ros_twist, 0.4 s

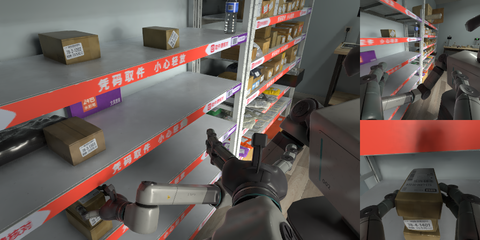R 852 -218 159, 76 -61 -20, -63 -78 0, 72, tips 0 -45 145, 12 44 147, -12 43 147. L 456 58 519, -34 -94 -7, -94 34 -3, 126, tips 0 75 145, 12 -74 147, -12 -74 147. Camera 638 420 774, -12 -88 -46, -99 14 -1

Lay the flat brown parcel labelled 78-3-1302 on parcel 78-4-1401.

right_twist: {linear: {x: 0.000, y: 0.000, z: -0.017}, angular: {x: 0.00, y: 0.00, z: 0.00}}
right_gripper: {position: 0.057}
right_thumb: {thumb_x: 0.000, thumb_y: 0.000, thumb_z: 0.000}
right_index: {index_x: 0.000, index_y: 0.000, index_z: 0.000}
right_middle: {middle_x: 0.000, middle_y: 0.000, middle_z: 0.000}
left_twist: {linear: {x: 0.000, y: 0.000, z: 0.000}, angular: {x: 0.00, y: 0.00, z: 0.00}}
left_gripper: {position: 0.126}
left_thumb: {thumb_x: 0.000, thumb_y: 0.000, thumb_z: 0.000}
left_index: {index_x: 0.000, index_y: 0.000, index_z: 0.000}
left_middle: {middle_x: 0.000, middle_y: 0.000, middle_z: 0.000}
